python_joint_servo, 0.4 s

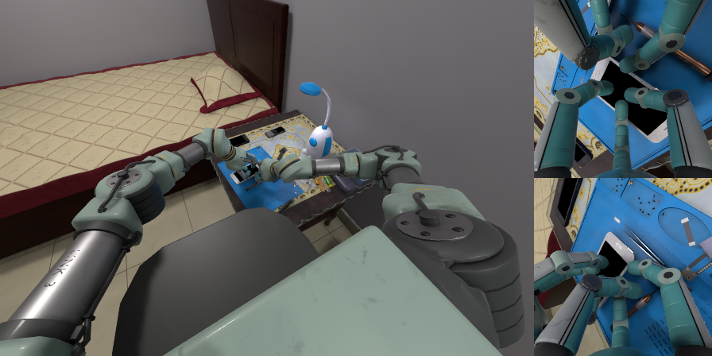R joints 46 55 -73 117 38 -69 -96, 539 -246 24, 70 11 -71, -70 -11 -71, 16, tips 0 17 122, 14 7 147, -14 2 147. L joints 76 -13 -100 40 -95 60 -171, 573 -207 21, 7 -45 -89, -91 33 -24, 16, tips 0 11 140, 20 -11 146, -11 -8 141. Torso joints 70. Camera 89 -38 599, 55 -30 -78, -47 -88 0
right.servo_j([0.801, 0.954, -1.267, 2.047, 0.668, -1.210, -1.676])
right.gripper.move(0.016)
right.move_thumb(0.000, 0.017, 0.122)
right.move_index(0.014, 0.007, 0.147)
right.move_middle(-0.014, 0.002, 0.147)
left.servo_j([1.328, -0.235, -1.746, 0.696, -1.657, 1.055, -2.984])
left.gripper.move(0.016)
left.move_thumb(0.000, 0.011, 0.140)
left.move_index(0.020, -0.011, 0.146)
left.move_middle(-0.011, -0.008, 0.141)
torso.move(0.070)

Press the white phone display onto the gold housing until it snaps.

right.servo_j([0.801, 0.954, -1.267, 2.048, 0.668, -1.213, -1.674])
right.gripper.move(0.015)
right.move_thumb(0.000, 0.016, 0.125)
right.move_index(0.013, 0.007, 0.147)
right.move_middle(-0.014, 0.003, 0.147)
left.servo_j([1.357, -0.211, -1.751, 0.761, -1.664, 1.064, -2.936])
left.gripper.move(0.032)
left.move_thumb(0.000, 0.024, 0.146)
left.move_middle(-0.021, -0.012, 0.146)
